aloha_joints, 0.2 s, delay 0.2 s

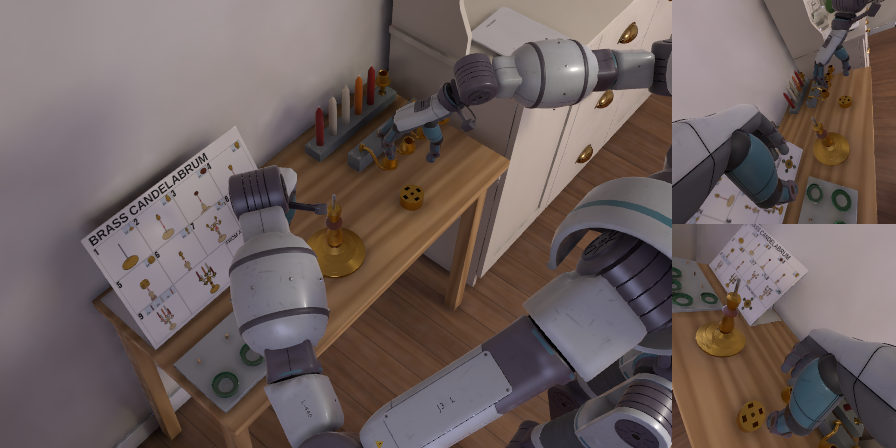R joints 48 47 -54 112 42 -61 25, 621 -134 158, -1 0 -100, 86 51 -1, 69, tips 22 15 154, 30 104 155, 6 106 155. L joints 42 56 -27 113 74 -71 -13, 617 279 307, 0 0 -100, -66 75 -1, 44, tips 21 -26 153, 30 -90 154, 6 -90 154. Torso joints 549. Base. Camera -68 888 1485, 41 -45 -79, -75 -67 -1
[0.738, 0.983, -0.472, 1.965, 1.299, -1.246, -0.235, 0.37, 0.021, -0.026, 0.153, 0.030, -0.090, 0.154, 0.006, -0.090, 0.154, 0.834, 0.829, -0.949, 1.961, 0.737, -1.058, 0.430, 0.58, 0.022, 0.015, 0.154, 0.030, 0.104, 0.155, 0.006, 0.106, 0.155, 0.549, 0.000, 0.000, 0.000]

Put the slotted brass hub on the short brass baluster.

[0.730, 1.002, -0.457, 1.953, 1.337, -1.247, -0.268, 0.37, 0.021, -0.026, 0.153, 0.030, -0.090, 0.154, 0.006, -0.090, 0.154, 0.757, 0.813, -0.999, 1.858, 0.733, -0.886, 0.281, 0.63, 0.022, 0.011, 0.154, 0.030, 0.105, 0.155, 0.006, 0.106, 0.155, 0.549, 0.000, 0.000, 0.000]
